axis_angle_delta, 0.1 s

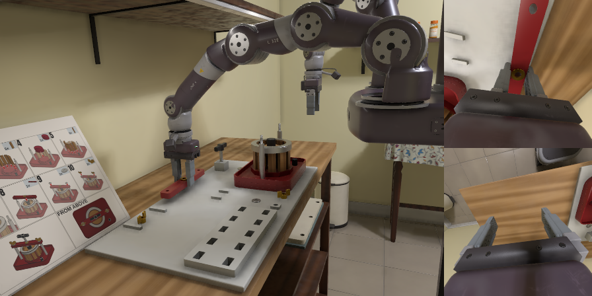R 324 -433 1029, 0 0 -100, 0 100 0, 94. L 600 114 891, 0 -1 -100, 100 4 0, 32. Base. Camera 80 936 1222, 42 -88 -24, -91 -42 -5

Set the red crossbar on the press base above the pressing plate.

right position: -0.1 0.0 0.0; rotation: -0.33 -0.94 -0.03 0.1
left position: -1.9 -1.6 2.8; rotation: 0.07 0.22 -0.97 0.3; gripper: 0.0
base: 0.0 0.0 0.0
